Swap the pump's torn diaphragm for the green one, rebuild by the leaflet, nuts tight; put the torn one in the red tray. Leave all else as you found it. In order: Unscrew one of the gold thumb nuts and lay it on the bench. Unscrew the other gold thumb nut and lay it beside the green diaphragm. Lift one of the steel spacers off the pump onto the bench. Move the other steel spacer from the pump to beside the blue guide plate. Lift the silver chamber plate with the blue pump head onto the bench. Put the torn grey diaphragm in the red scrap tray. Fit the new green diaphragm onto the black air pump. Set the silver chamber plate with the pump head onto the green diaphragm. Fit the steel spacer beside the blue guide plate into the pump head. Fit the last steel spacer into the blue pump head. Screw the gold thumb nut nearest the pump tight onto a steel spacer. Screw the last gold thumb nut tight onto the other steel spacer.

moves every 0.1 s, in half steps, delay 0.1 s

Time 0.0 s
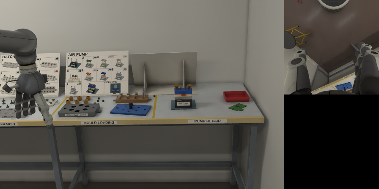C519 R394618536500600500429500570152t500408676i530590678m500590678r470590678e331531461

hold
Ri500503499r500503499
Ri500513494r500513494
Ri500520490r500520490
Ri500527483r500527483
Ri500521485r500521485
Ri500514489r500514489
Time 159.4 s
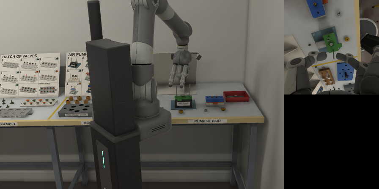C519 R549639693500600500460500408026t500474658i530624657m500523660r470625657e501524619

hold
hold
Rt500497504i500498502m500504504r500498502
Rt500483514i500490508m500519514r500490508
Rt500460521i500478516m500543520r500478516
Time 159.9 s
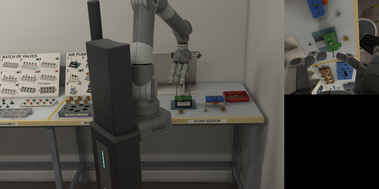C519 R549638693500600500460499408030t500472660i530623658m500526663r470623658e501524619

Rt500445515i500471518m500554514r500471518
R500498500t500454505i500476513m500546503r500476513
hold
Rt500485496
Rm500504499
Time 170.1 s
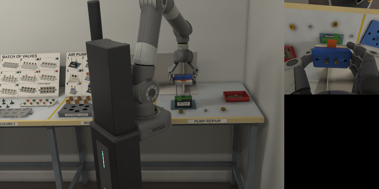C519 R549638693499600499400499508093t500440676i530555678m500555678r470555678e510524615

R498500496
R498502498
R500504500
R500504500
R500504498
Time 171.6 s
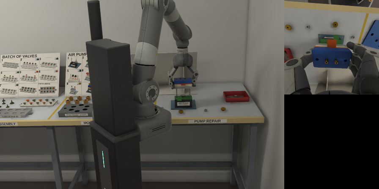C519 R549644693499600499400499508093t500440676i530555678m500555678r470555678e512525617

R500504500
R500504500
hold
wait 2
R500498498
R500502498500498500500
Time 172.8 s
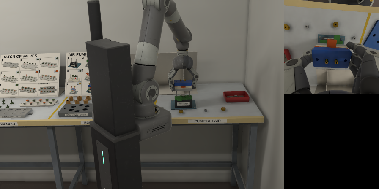C519 R549648693499600499400499507093t500440676i530555678m500555678r470555678e514526618

R500506498
R500504498
R500502500
R500504500
R500504500
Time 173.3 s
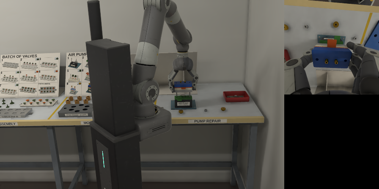C519 R549650693499600499400499507093t500440676i530555678m500555678r470555678e514526619

R500504500
R500504500
R500504500
R502504500
R502502498
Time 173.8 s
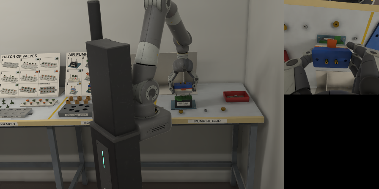C519 R549652693499600499400499507093t500440676i530555678m500555678r470555678e515526620

R500502498
R500504500
R500504500
R500502500
R500500500
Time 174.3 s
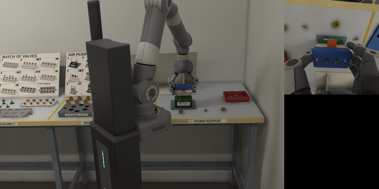C519 R549653693499600499400499507092t500440676i530554678m500555678r470555678e516527620

hold
hold
hold
R500506500
R500514500
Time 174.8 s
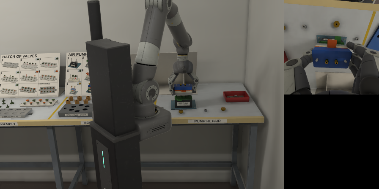C519 R549654693499600499400499507092t500440676i530554678m500555678r470555678e516527621

R500518498
R500516498
R500514498
R500512500t500514500i500493500m500492500r500492500
R500506500t500505500i500498500m500497500r500497500
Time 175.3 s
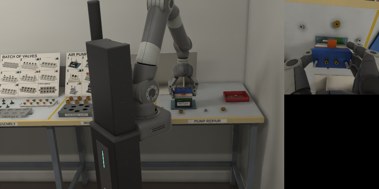C519 R549659693499600499400499507093t500440676i530554678m500555678r470555678e518528623

Rt500499500i500501500m500501500r500501500
Rt500498500i500502500m500502500r500502500
Rt500497500i500503500m500503500r500503500
Rt500496500i500504500m500504500r500504500
Rt500492500i500510500m500509500r500509500
Rt500495500
hold
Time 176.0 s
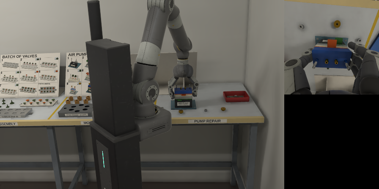C519 R549659693499600499400499507108t500432676i530563679m500563678r470563678e518528623

hold
hold
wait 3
R500488500
R500474500
R500454500
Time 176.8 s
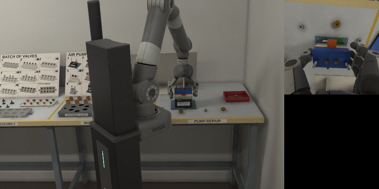C519 R549657693499600499400499507112t500431676i530566678m500566678r470566678e517527621

R500440500
R500432500
R500436500
R500450500
R500468502
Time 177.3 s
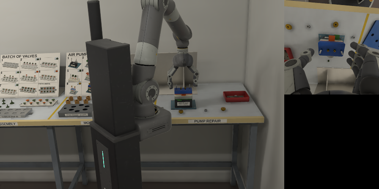C519 R549641693500600500400500507112t500431676i530566678m500566678r470566678e510524615

R500486500
R502496500
hold
hold
Rr500501500
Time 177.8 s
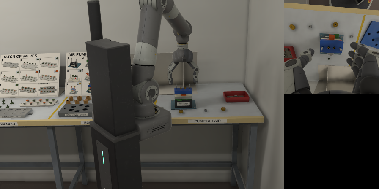C519 R549638693499600499400499507112t500431676i530566678m500566678r470566678e510524614

Rt500496501i500509499m500504500r500509500
Rt500490502i500529495m500512501r500524497
Rt500482502i500543488m500519501r500539491
Rt500484501i500542483m500519500r500548479
Rt500486498i500527485r500533482
Rr500518488
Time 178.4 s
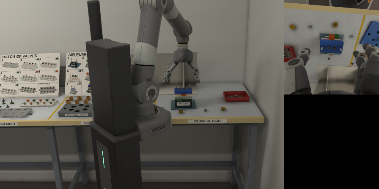C519 R549638693499600499400499507152t500413678i530613665m500588679r470614665e510524614

Ri500506495
hold
R498500500500504500500t500504500i500504497m500496500
R486508499500518500500t500512500m500488499
R474516496500536500500t500512500
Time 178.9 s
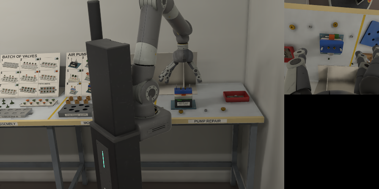C519 R549638693499600499401499510152t500411676i530624657m500587679r470625657e510524614

R461524493500554500500t500510499m500490499
R451530490500564500500t500507500m500489500
R449532490500568502500t500507500m500488500
R449532492502570502500t500506500m500488500
R451532492502570500500t500507500m500488500
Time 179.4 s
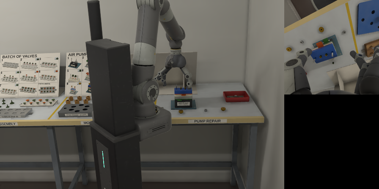C519 R537646691499600500421499562119t500425676i530625656m500568678r470625657e506523614

R451530492502568500500t500507499m500488500
R453532492502564502500t500508499m500488500
R457534492502558502500t500508499m500488500
R463536493500548502500t500509500m500488495
R471534495500538502500t500509500m500488489
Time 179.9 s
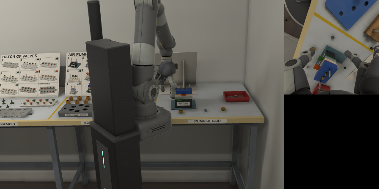C519 R524655689499600502471498596090t500436676i530625656m500549678r470625657e504523615

R482528498502526500500t500510500m500487483
R488522497502516500500t500510500m500489487
R492518499500510500500t500510499m500490493
R494520499500508500500t500512491m500490498
R494522499500506500500t500512487m500495500
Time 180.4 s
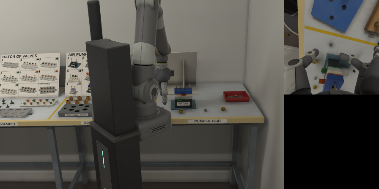C519 R520662688499600502490498600057t500450675i530625656m500530660r470625657e505524618

R494520499500506500500t500512484m500495500
R496520500502506500500t500511489
R498522500t500509494
R498522500500502500500t500507499
R498520498t500505500
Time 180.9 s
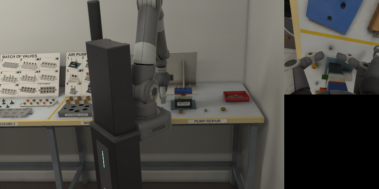C519 R519668688500600502495497600032t500468657i530625657m500524660r470625657e507526622

R500512498t500505501
Rt500505500i500499501m500497499
Rt500503500i500500501m500500501
Rt500502499i500498502m500495498r500499501
R500502500t500500501i500501500m500501500r500500499
